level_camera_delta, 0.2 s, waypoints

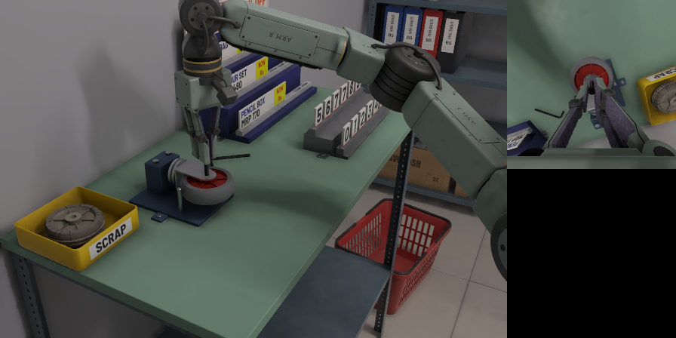R -86 433 862, -1 100 0, -80 0 -60, 10. Base. Camera 559, 0 48 88, 100 0 0

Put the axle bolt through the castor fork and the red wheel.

R500505500499507500496 B500500500
